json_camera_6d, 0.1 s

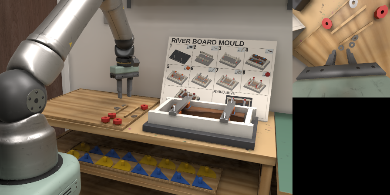R -89 -12 1223, -2 96 26, -79 15 -59, 34. Base. Camera 375, 2 -96 -27
{"arm": {"position": [-0.089, -0.012, 1.223], "rotation": [0.608, 0.220, -0.763, -0.794, 0.149, -0.590], "gripper": 0.034}, "base": [0.000, 0.000, 0.000]}

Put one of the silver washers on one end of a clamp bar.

{"arm": {"position": [-0.090, -0.007, 1.226], "rotation": [0.617, 0.219, -0.756, -0.787, 0.152, -0.598], "gripper": 0.034}, "base": [0.000, 0.000, 0.000]}
